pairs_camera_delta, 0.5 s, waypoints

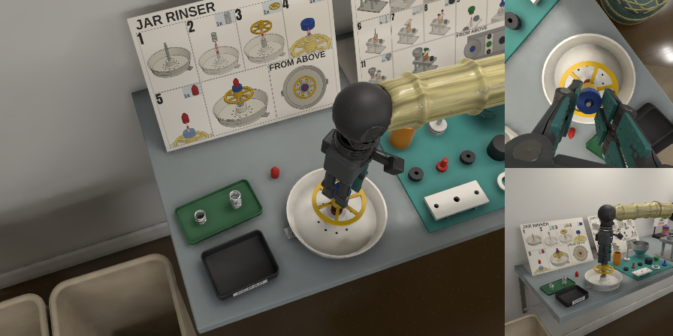R 165 35 941, 3 50 87, -64 67 -37, 30. Camera 975, -3 -50 -86

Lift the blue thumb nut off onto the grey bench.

position x=-9 y=-34 z=-21 rotation rx=+0.0 ry=+5.0 rz=+8.6 grip=-6
